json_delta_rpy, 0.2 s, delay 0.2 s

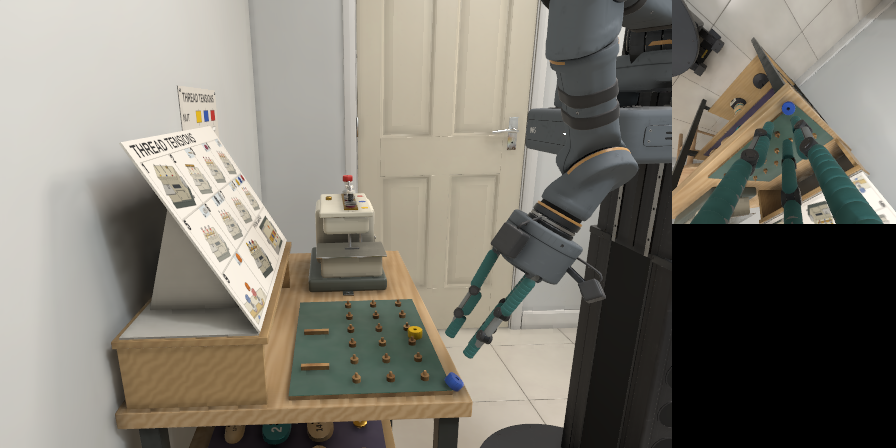R 360 259 73, 49 -6 -87, 4 100 -5, 32. Base. Camera 562 832 413, -2 -96 -26, -100 2 -2

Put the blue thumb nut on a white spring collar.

{"arm": {"position": {"x": -0.7, "y": 4.4, "z": -8.8}, "rotation": {"roll": -3.5, "pitch": -0.5, "yaw": 7.0}}}
